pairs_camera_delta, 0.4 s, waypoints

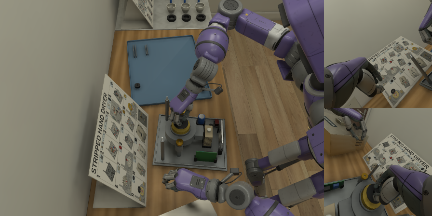R 75 46 1094, 2 64 77, -83 44 -35, 11, tips 15 35 123, 23 61 125, 6 61 125, -10 43 56. L 31 239 906, -53 37 76, 78 57 27, 12, tips 15 -33 124, 23 -60 125, 6 -60 125, -10 -40 66. Base. Camera 1027, -1 -63 -78

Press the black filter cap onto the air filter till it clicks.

R: position x=+0 y=+0 z=+4 rotation rx=-0.9 ry=-0.7 rz=+0.0 grip=-11 thumb thumb_x=+1 thumb_y=+8 thumb_z=-2 index index_x=-1 index_y=-4 index_z=-2 middle middle_x=+0 middle_y=-4 middle_z=-1 ring ring_x=+0 ring_y=-1 ring_z=+1 | L: position x=+0 y=+0 z=+0 grip=+1 thumb thumb_x=+0 thumb_y=+0 thumb_z=+1 index index_x=+0 index_y=+0 index_z=+0 middle middle_x=+0 middle_y=+0 middle_z=+0 ring ring_x=+0 ring_y=-1 ring_z=-1 | base forward=+0 left=+0 turn_left=+0.0
